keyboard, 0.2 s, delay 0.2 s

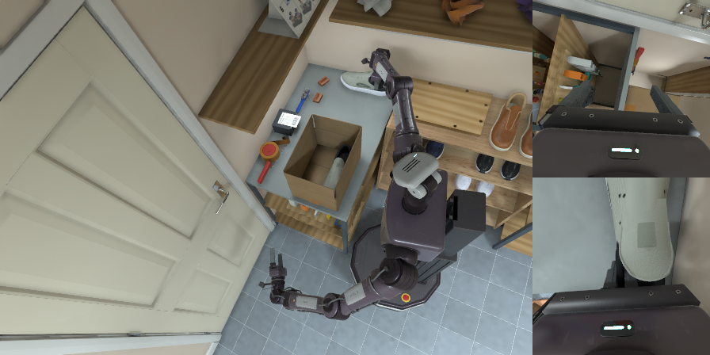R 273 1503 1213, -4 100 -7, 51 8 86, 10. L -328 1623 354, -5 5 100, -12 -99 4, 110. Base. Camera 2394, -21 88 43, 97 23 0

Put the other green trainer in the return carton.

R> r12 x10
